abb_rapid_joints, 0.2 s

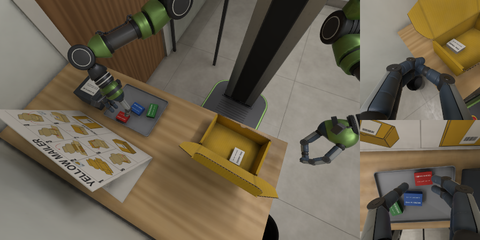R joints 23 33 54 40 -98 59, 651 -375 74, 20 2 -98, 9 -100 0, 46, tips 0 -32 146, 12 31 147, -12 31 146. L joints 32 -11 110 50 -102 9, 492 278 134, 80 -22 -56, -47 -81 -35, 0, tips 0 -3 141, 12 1 144, -12 1 144. Torso joints 718. Base. Camera 768 25 670, -32 -25 -91, -53 84 -5
T_ROB_R: MoveAbsJ [23.4,33.1,54.3,40.5,-97.8,59.0], vmax, fine, tool0;
T_ROB_R: g_MoveTo 46.0;
T_ROB_R: Set_thumb [0.0,-32.1,145.5];
T_ROB_R: Set_index [11.5,31.2,147.0];
T_ROB_R: Set_middle [-11.5,30.7,146.4];
T_ROB_L: MoveAbsJ [31.8,-10.7,110.3,50.1,-101.9,9.3], vmax, fine, tool0;
T_ROB_L: g_MoveTo 0.0;
T_ROB_L: Set_thumb [0.0,-2.6,140.8];
T_ROB_L: Set_index [11.5,1.2,143.8];
T_ROB_L: Set_middle [-11.5,1.1,143.8];
Set_torso [718.0];
Set_base [0.0,0.0,0.0];

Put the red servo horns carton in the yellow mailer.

T_ROB_R: MoveAbsJ [24.1,34.2,51.6,40.0,-97.3,57.0], vmax, fine, tool0;
T_ROB_R: g_MoveTo 46.2;
T_ROB_R: Set_thumb [0.0,-31.7,145.1];
T_ROB_R: Set_index [11.5,31.4,147.0];
T_ROB_R: Set_middle [-11.5,30.3,146.4];
T_ROB_L: MoveAbsJ [31.9,-10.7,110.3,50.1,-102.0,9.3], vmax, fine, tool0;
T_ROB_L: g_MoveTo 0.3;
T_ROB_L: Set_thumb [0.0,-21.2,127.7];
T_ROB_L: Set_index [11.5,17.7,133.8];
T_ROB_L: Set_middle [-11.5,17.6,133.8];
